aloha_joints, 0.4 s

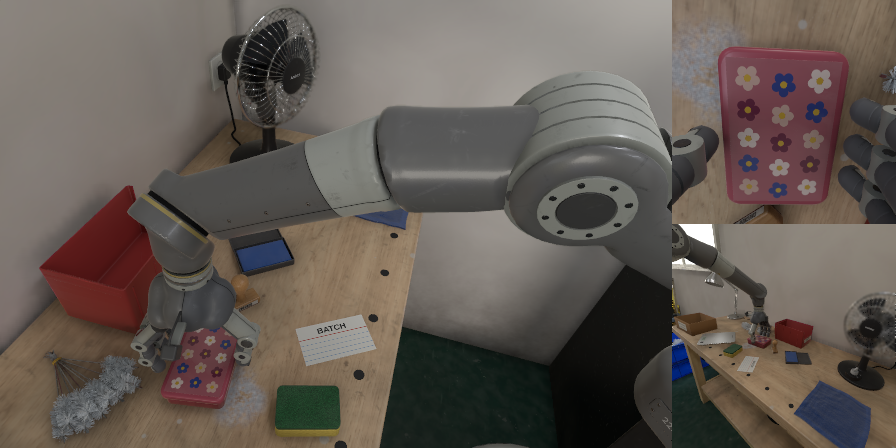R joints 22 59 -10 63 -8 68 -32, 693 -334 55, 3 -1 -100, 94 -34 3, 99, tips 0 -64 175, 30 58 178, 0 58 178, -30 58 178. Torso joints 823. Camera 635 71 660, -24 -71 -66, -96 26 8
[0.393, 1.022, -0.180, 1.095, -0.140, 1.182, -0.556, 0.65, 0.000, -0.064, 0.175, 0.030, 0.058, 0.178, 0.000, 0.058, 0.178, -0.030, 0.058, 0.178, 0.823]

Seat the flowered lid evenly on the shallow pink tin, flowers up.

[0.392, 1.008, -0.184, 1.085, -0.156, 1.226, -0.569, 0.43, 0.000, -0.045, 0.176, 0.030, 0.040, 0.178, 0.000, 0.040, 0.178, -0.030, 0.040, 0.178, 0.823]
